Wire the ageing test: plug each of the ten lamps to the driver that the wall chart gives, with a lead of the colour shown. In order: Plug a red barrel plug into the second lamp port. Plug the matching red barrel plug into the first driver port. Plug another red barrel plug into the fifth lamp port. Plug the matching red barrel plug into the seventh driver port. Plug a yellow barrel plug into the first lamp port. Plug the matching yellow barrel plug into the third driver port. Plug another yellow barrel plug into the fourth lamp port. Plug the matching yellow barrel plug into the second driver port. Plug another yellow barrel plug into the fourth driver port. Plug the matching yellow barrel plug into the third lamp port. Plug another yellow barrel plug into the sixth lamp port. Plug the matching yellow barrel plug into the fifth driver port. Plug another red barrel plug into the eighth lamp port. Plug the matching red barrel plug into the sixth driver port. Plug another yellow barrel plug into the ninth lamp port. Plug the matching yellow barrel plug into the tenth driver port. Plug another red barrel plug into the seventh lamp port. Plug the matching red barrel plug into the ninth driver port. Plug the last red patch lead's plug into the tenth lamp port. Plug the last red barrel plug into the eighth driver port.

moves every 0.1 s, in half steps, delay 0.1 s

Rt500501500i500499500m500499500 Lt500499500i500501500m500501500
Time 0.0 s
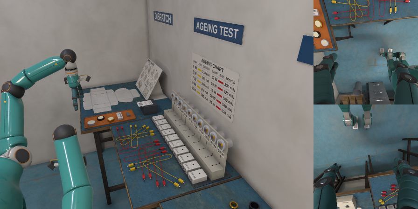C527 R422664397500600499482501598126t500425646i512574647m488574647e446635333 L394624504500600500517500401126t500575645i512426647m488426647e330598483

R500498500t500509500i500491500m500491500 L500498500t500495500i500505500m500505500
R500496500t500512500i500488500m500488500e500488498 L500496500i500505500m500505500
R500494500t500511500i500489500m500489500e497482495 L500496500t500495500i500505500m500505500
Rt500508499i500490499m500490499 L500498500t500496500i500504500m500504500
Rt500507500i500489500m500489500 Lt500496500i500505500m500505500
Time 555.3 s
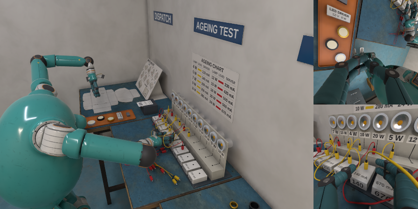C527 R511694519571515569570487430045t500469645i512530646m488531646e485644417 L394652587525586455541449424000t500505644i512497646m488497646e313592582

R461478467473498528500e520396498
R460482463471500530500e513390506
R460478465471500530500e505384513
R463482467473500528500e497390517
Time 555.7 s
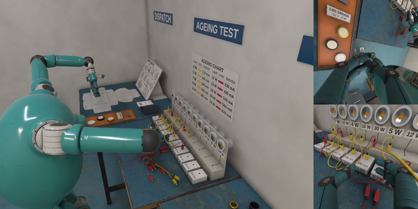C527 R503690512566539564573488433045t500469645i512530646m488531646e489623416 L394652587525586455541449424000t500505644i512497646m488497646e313592582

R473486475480500520500e494414513
R483492485487500515500e494446509
R493498493e497474505
R500498498
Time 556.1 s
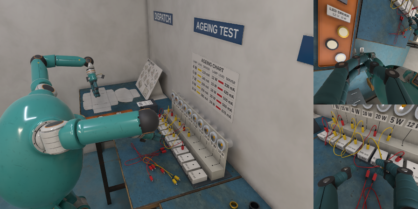C527 R496687505557560556575490434045t500469645i512530646m488531646e488606419 L394652587525586455541449425000t500505644i512497646m488497646e313592582

hold
hold
R500494500501502504500t500504500i500496500m500496500
R500490498504508507500t500507500i500493500m500493500e496480503
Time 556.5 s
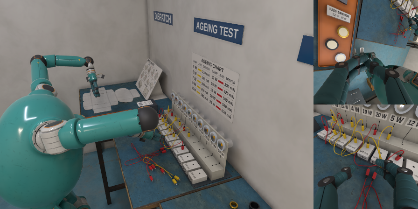C527 R496687505557561555575490434045t500469645i512530646m488531646e488604419 L394652587525586455541449424000t500505644i512497646m488497646e313592582

R499482494511516516500t500504500i500497500m500497500e494472501
R498478492518526527500t500502500i500498500m500498500
R497476486523536536500t500504500i500496500m500495500
R496474482527544544500m500495500
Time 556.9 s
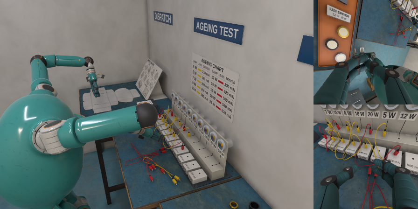C527 R496682503555565553564508424035t500474645i512526646m488526646e487600418 L394652587525586455541449425000t500505644i512497646m488497646e313592582

R498476478530550547500t500504500i500496500
R497480474530552547500i500499500e501512455
R496484472529554545500t500507498i500495499m500495499e501516455
R496486470527556546500t500501500i500499500m500499500
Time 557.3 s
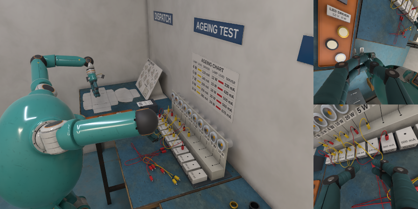C527 R495678498551572548523542412026t500478645i512522646m488521646e487601409 L394652587525586455541449425000t500505644i512497646m488497646e313592582

R496488470527556544500t500506498i500495499m500495499
R496492470527558542500t500497501i500500501m500501501
R496492470525558542500
R494494469524560540500
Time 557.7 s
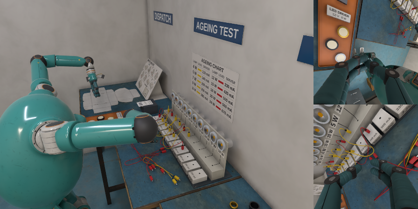C527 R494676492547578543477557421019t500482644i512519646m488518646e487603401 L394652587525586455541449424000t500505644i512497646m488497646e313592582

R494496469522562538500m500501500
R496498468522562538500
R496496470522562536500
R496498468520564537500
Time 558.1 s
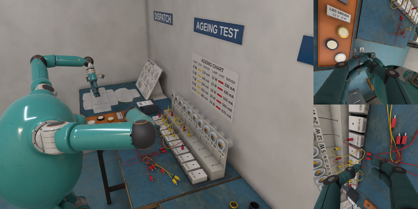C527 R493675486541584536430554453024t500479645i512520647m488520647e486604394 L394652587525586455541449425000t500505644i512497646m488497646e313592582

R496500468519566535500
R496502468517566533500e494498481
R496502470516566531500
R496502470516568531500
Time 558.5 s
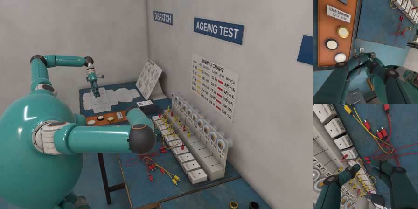C527 R491675478534589529406533508024t500479645i512520647m488520647e485605389 L394652587525586455541449424000t500505644i512497646m488497646e313592582

R494506469514570530500
R496506468512570528500
R496506470512570528500
R496508470511572526500
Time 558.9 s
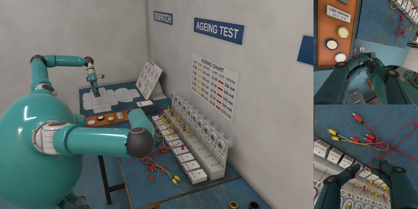C527 R490676471528593522419511557024t500479645i512520647m488520647e484606385 L394652587525586455541449424000t500505644i512497646m488497646e313592582

R496508470509572525500e496498489
R494510471507572525500e496496489
R496512470507574523500e496500489
R496512472506574519500
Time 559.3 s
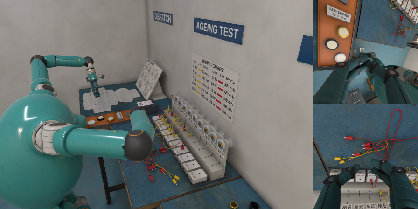C527 R489678465521596516454496588024t500479645i512520647m488520647e483606382 L394652587525586455541449425000t500505644i512497646m488497646e313592582

R495516473504574518500
R495516474504574518500
R497518474502574518500
R497520474501576516500
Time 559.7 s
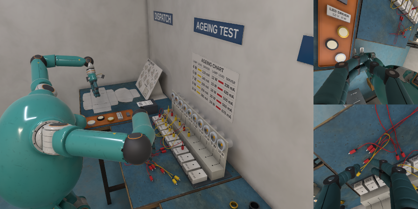C527 R488681458514599508515490598024t500479645i512520647m488520647e482607380 L394652587525586455541449424000t500505644i512497646m488497646e313592582

R498522478498576513500
R498524480496574513500e503506504
R498526482496572511500e503506505
R497530484496568509500e503510505
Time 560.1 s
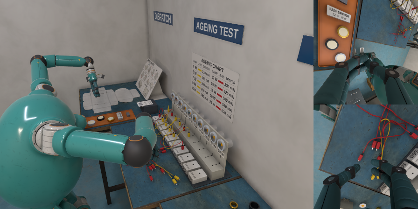C527 R487686453507600500566495575024t500479645i512520647m488520647e482609380 L394652587525586455541449424000t500505644i512497646m488497646e313592582

R498532488497554507500
R498528492497538505500
R499522496498520502500
R500514498500508500500
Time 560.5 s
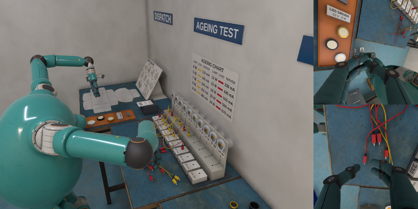C527 R486692451502600496588500547024t500479645i512520647m488520647e483612381 L394652587525586455541449424000t500505644i512497646m488497646e313592582

hold
R500502500
hold
hold
R500512500
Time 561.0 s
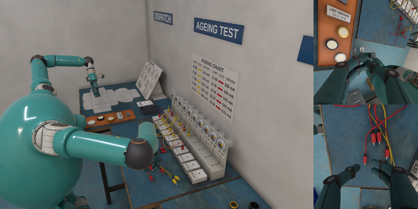C527 R487694450502600496589500545024t500479645i512520647m488520647e483613381 L394652587525586455541449424000t500505644i512497646m488497646e313592582

R500526500498498500500
R498538500498496500500
R500544502498494500500
R500542500
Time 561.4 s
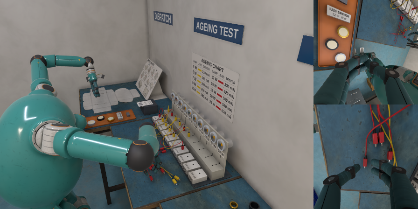C527 R486698450502600495589501546024t500479645i512520647m488520647e484616382 L394652587525586455541449424000t500505644i512497646m488497646e313592582

R500534500
R500524500
R500518500
R500512500
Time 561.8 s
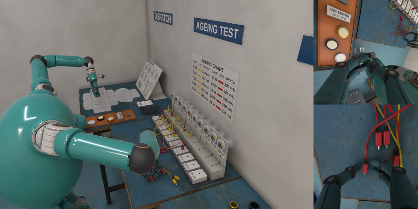C527 R486706450502600495588501548024t500479645i512520647m488520647e484620384 L394652587525586455541449424000t500505644i512497646m488497646e313592582

R500510500
hold
hold
R498504500t500508500i500496500m500495500
R496502501t500510500
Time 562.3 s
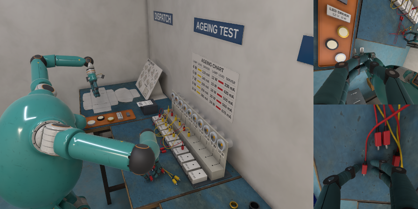C527 R487707451502600495588501548024t500479645i512519646m488520647e484621384 L394652587525586455541449424000t500505644i512497646m488497646e313592582

R496504501t500507500m500495500
R498506498t500505500i500496500m500495500
R498506498i500496501m500495500
hold
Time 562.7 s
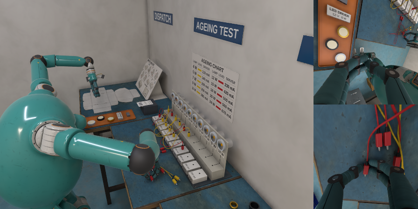C527 R486707451502600495588501548011t500486645i512515646m488515647e484621384 L394652587525586455541449424000t500505644i512497646m488497646e313592582

Rt500500501i500496500m500497500
Rt500503499i500499500m500498499
R500504498t500508496i500496498m500495497
R500498498t500512494i500494497m500492496
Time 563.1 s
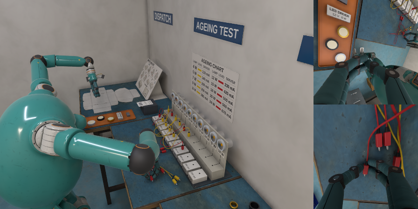C527 R486707451502600495588501548008t500487646i512513646m488512647e484621384 L394652587525586455541449424000t500505644i512497646m488497646e313592582

R500490498t500511495i500493497
R500482500i500493497m500491497
R500480500
R500478502t500510496
